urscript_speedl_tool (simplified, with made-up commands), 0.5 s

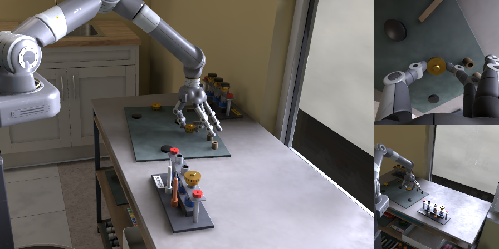R 57 709 1541, 3 100 -1, 86 -3 -50, 43, tips 0 -35 176, 30 115 165, 0 31 178, -30 115 165. Base. Camera 759, 3 42 91, 100 -6 0

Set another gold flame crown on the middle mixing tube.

speedl(in_tool([-0.169, 0.091, -0.088, -0.01, 0.01, -0.25]), a=5)
rq_move(208)
set_thumb([0.000, 0.000, 0.000])
set_index([0.000, -0.014, 0.009])
set_middle([0.000, 0.000, 0.000])
set_ring([0.000, -0.014, 0.009])
set_base([0.000, 0.000, 0.000])
